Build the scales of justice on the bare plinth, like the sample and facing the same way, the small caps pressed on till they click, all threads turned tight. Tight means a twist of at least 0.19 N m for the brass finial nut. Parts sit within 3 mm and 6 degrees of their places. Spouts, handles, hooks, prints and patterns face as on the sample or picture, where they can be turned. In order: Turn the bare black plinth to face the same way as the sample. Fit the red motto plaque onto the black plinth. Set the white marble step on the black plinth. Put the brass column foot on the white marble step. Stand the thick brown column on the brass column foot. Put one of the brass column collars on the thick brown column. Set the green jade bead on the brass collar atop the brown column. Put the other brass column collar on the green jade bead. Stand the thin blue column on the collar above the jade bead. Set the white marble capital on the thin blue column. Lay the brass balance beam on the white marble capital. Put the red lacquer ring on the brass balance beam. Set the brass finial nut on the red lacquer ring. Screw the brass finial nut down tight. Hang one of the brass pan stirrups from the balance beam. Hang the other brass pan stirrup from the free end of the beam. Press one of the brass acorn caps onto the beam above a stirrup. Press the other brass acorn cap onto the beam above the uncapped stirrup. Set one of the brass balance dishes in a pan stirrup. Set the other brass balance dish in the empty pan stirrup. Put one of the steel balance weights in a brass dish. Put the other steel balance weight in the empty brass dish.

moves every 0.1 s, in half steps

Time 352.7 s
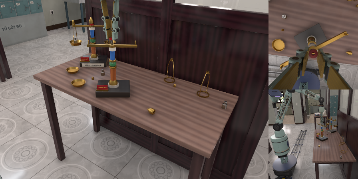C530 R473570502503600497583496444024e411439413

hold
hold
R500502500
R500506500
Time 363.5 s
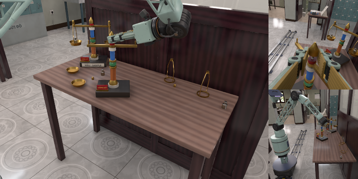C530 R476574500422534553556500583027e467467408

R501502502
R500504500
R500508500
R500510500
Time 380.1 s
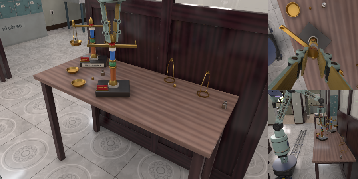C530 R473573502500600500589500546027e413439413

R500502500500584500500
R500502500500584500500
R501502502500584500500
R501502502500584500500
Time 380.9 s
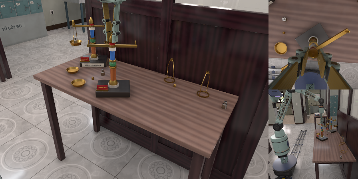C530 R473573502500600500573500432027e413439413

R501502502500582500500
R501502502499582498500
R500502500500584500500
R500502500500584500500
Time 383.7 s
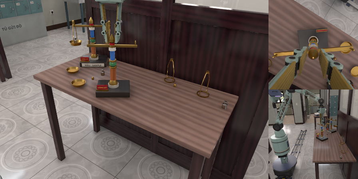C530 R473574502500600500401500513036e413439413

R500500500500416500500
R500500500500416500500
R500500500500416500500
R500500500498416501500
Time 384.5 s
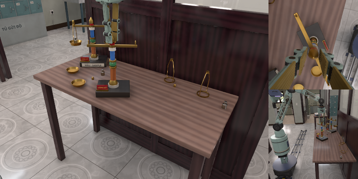C530 R473574502500600500448500414036e413439413

R500500500500416500500
R500500500500416500500
R500500500500418500500
R500500500500416500500
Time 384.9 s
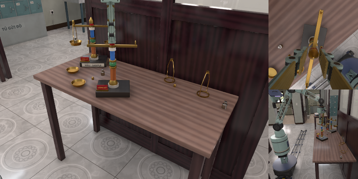C530 R473574502500600500508500400036e413439413

R500500500500416500500
R500500500500416500500
R500500500500418500500
R500500500500416500500
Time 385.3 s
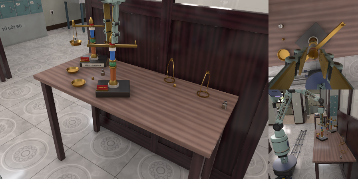C530 R473574502500600500569500428036e413439413

R500500500500416500500
R500500500500416500500
R500500500500416500500
R500500500500416500500
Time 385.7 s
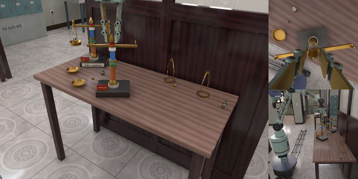C530 R473573502500600500598500481036e413439413

R500500500500416500500
R500500500500416500500
R500500500500416500500
R500500500500416500500
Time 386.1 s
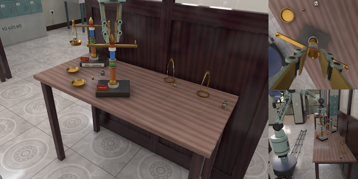C530 R473574502500600500591500541036e413439413

R500500500500416500500
R500500500500416500500
R500500500500418500500
R500500500500418500500
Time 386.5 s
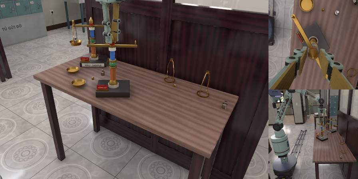C530 R473573502500600500551500586036e413439413

R500500500500416500500
R500500500500416500500
R500500500502416499500
R500500500502416499500
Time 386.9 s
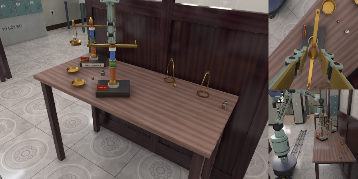C530 R473574503500600500492500600036e413439413

R500500500500416500500
R500500500500418500500
R500502500500422500500
R499500498500450500500
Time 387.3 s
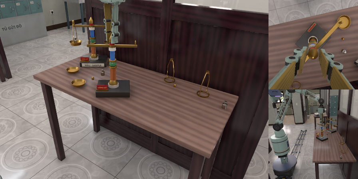C530 R473574502500600500437500578036e413439413

hold
hold
hold
R500500500500500500486
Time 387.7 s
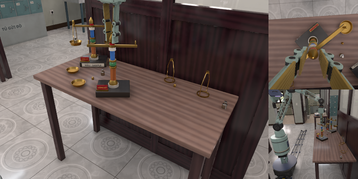C530 R473574502500600500431500572036e413439413

hold
hold
hold
hold
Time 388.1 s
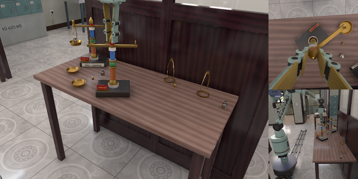C530 R473574502500600500431500572027e413439413

R501500502500500500492
R501500502500520500500
R501500502500552500500
R500500500500576500500
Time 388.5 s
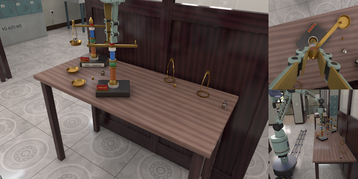C530 R473574502500600500449500586026e413439413

R500500500500584500500
R501500502500586500500
R501500502500584500500
R501500502500582500500
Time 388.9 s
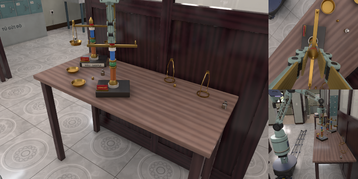C530 R473574502500600500502500600026e413439413

R500500500500584500500
R500500500500584500500
R500500500500584500500
R500500500500584500500
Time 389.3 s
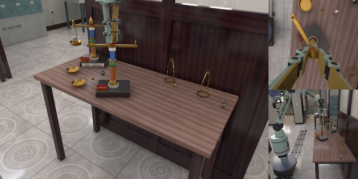C530 R473574502500600500565500576026e413439413

R500500500500584500500
R500500500500584500500
R500500500500584500500
R500500500500584500500
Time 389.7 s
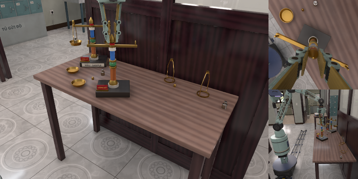C530 R473574502500600500597500525026e413439413

R500500500500584500500
R500500500500584500500
R500500500500584500500
R500500500500586500500
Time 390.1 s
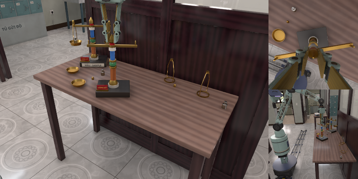C530 R473574502500600500593500464026e413439413

R500500500500584500500
R500500500500584500500
R500500500500584500500
R500500500500584500500
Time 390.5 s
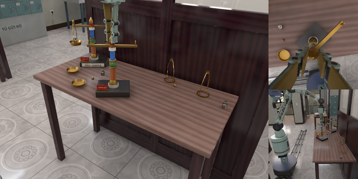C530 R473574502500600500556500417026e413439413

R500500500500584500500
R500502500500584500500
R500502500500584500500
R500502500500584500500
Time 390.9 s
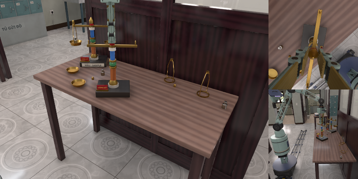C530 R473574502500600500497500400026e413439413

R500502500500584500500
R500502500500584500500
R500502500500584500500
R500502500500584500500
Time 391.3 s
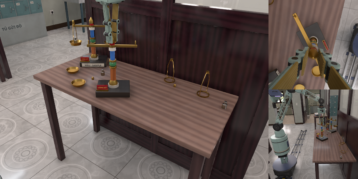C530 R473574502500600500440500420026e413439413

R500502500500584500500
R500502500500584500500
R500502500500584500500
R500502500500584500500
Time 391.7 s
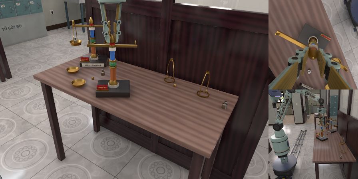C530 R473574502500600500405500469026e413439413

R500502500500584500500
R500502500500584500500
R500502500500584500500
R500502500500566500500
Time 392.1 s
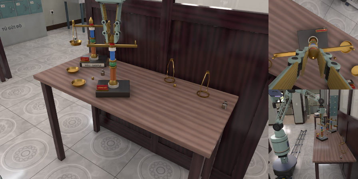C530 R473574502500600500404500529026e413439413

R500502500500534500500
hold
hold
R501502502500498500510
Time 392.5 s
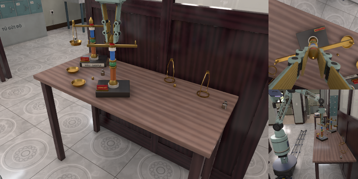C530 R473574502500600500407500537026e413439413

hold
hold
R500500500500500500500
R499498498500494500500
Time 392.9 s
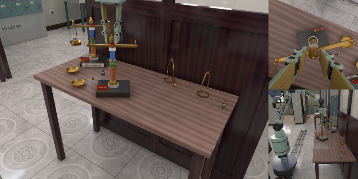C530 R473574502500600500407500536037e414440414

R500500500500466500500
R500500500500434500500
R500500500500418500500
R500500500500416500500
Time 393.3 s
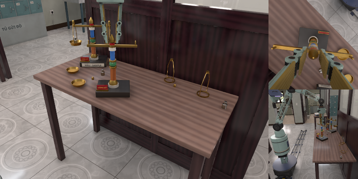C530 R473574502500600500400500491037e413440413

R500500500500416500500
R500500500500416500500
R500500500500416500500
R500500500500416500500
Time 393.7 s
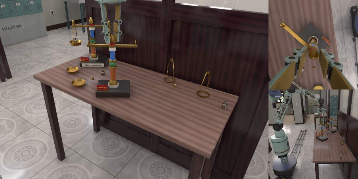C530 R473574502500600500424500435037e413440413

R500500500500416500500
R500500500500416500500
R500500500500416500500
R500500500500416500500
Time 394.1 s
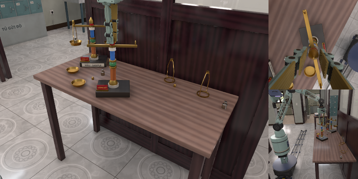C530 R473574502500600500469500405037e413440414

R500500500500416500500
R500500500500416500500
R500500500500416500500
R500498500500416500500
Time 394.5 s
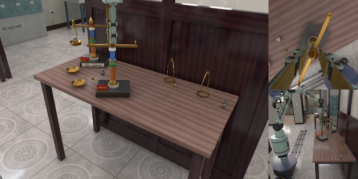C530 R473574502500600500536500407037e413439413

R500500500500416500500
R500502500500416500500
R500500500500416500500
R500500500500418500500
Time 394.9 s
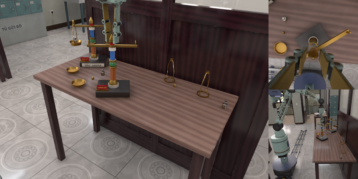C530 R473574502500600500584500445037e413439413

R500500500500418500500
R500500500500416500500
R500500500500416500500
R500500500500416500500
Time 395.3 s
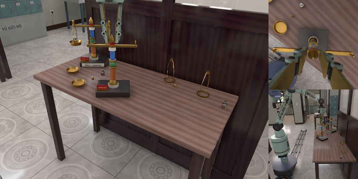C530 R473574502500600500600500495037e413439413

R500500500500416500500
R500500500500416500500
R500500500500416500500
R500500500500416500500
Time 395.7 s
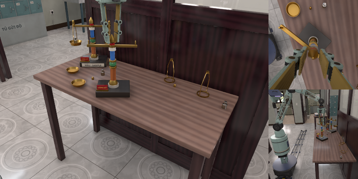C530 R473574502500600500580500560037e413440414

R500500500500416500500
R500500500500416500500
R500500500500416500500
R500500500500418500500
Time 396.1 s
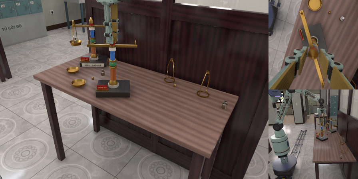C530 R473574502500600500531500595037e413440414

R500500500500416500500
R500500500502416499500
R500500500502416499500
R499500498500416500500
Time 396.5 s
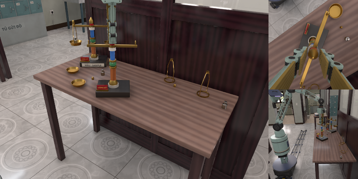C530 R473574502500600501470500595037e413439413

R500500500500416500500
R500500500500422500500
R500500500500452500500
R500500500500482500500
